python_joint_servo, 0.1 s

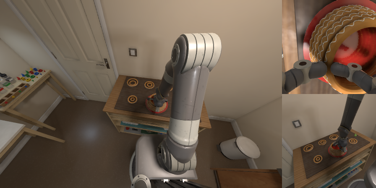R joints -3 26 -2 137 -13 8 20, 474 1 94, 20 -3 -98, 97 -16 20, 5, tips 0 -15 158, 30 99 175, 0 13 161, -30 94 176. Torso joints 860. Base. Camera 15 157 872, 61 0 -79, 0 -100 0
arm.servo_j([-0.059, 0.447, -0.034, 2.386, -0.227, 0.132, 0.352])
arm.gripper.move(0.005)
arm.move_thumb(0.000, -0.015, 0.158)
arm.move_index(0.030, 0.099, 0.175)
arm.move_middle(0.000, 0.013, 0.161)
arm.move_ring(-0.030, 0.094, 0.176)
torso.move(0.860)
base.move(0.000, 0.000, 0.000)

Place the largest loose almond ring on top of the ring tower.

arm.servo_j([-0.066, 0.461, -0.041, 2.386, -0.223, 0.113, 0.359])
arm.gripper.move(0.000)
arm.move_thumb(0.000, -0.011, 0.156)
arm.move_index(0.030, 0.098, 0.175)
arm.move_middle(0.000, 0.004, 0.156)
